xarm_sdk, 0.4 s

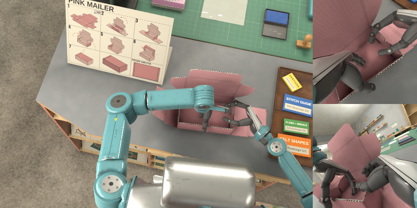R 489 -77 68, -3 97 -23, 99 6 14, 30, tips 17 24 125, 21 70 125, 4 69 125. L 436 -2 47, -51 -15 -85, -85 -10 52, 74, tips 14 -10 124, 22 -98 124, 5 -100 127. Base. Camera -19 97 1283, 37 8 -93, 22 -97 1
right.set_servo_cartesian([488.6, -77.4, 68.2, 149.4, -74.2, 123.1])
right.set_gripper_position(266)
right.move_thumb(16.9, 24.4, 124.8)
right.move_index(20.8, 69.6, 125.5)
right.move_middle(4.4, 69.3, 124.7)
left.set_servo_cartesian([436.5, -1.9, 46.9, 148.5, -4.7, -80.7])
left.set_gripper_position(651)
left.move_thumb(14.4, -10.4, 124.3)
left.move_index(21.8, -98.0, 124.1)
left.move_middle(4.9, -100.0, 126.8)
base.move(0.0, 0.0, 0.0)

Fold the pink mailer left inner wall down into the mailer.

right.set_servo_cartesian([488.6, -76.5, 60.6, 152.2, -75.2, 120.5])
right.set_gripper_position(270)
right.move_thumb(10.9, 23.4, 123.9)
right.move_middle(2.3, 69.6, 124.5)
left.set_servo_cartesian([439.7, 21.8, 112.2, 153.1, -5.1, -88.6])
left.set_gripper_position(528)
left.move_thumb(14.4, -10.0, 124.3)
left.move_index(21.6, -83.4, 125.2)
left.move_middle(3.9, -84.3, 125.0)
base.move(-0.1, 0.0, 0.0)
